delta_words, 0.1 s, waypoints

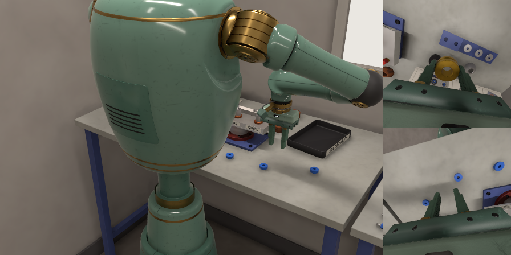R 260 686 1204, 0 100 0, -80 0 61, 32. L -67 656 1597, 0 100 1, -88 -1 48, 51. Base. Camera 798, -1 46 89, 100 3 0

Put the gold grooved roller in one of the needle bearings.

R right 1 down 1 near 1 tipaway 0 L right 42 up 23 near 31 ccw 1 close 10 B500500500
